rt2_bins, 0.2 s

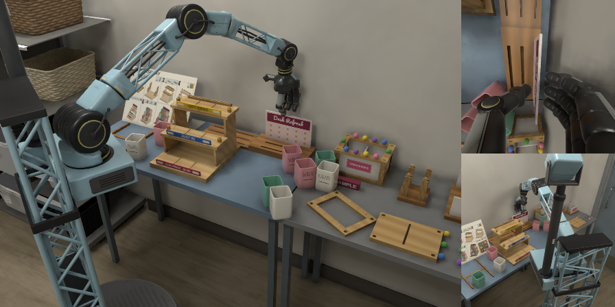R 948 92 203, 11 5 -99, 89 44 12, 24, tips 0 -25 176, 30 22 178, 0 23 178, -30 23 178. Base. Camera -137 -1249 1020, 43 74 -52, 85 -52 -3

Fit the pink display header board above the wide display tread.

0 129 130 120 128 128 130 226 128 133 128 128 124 128 128 125 127 128 123 128 128 128 128
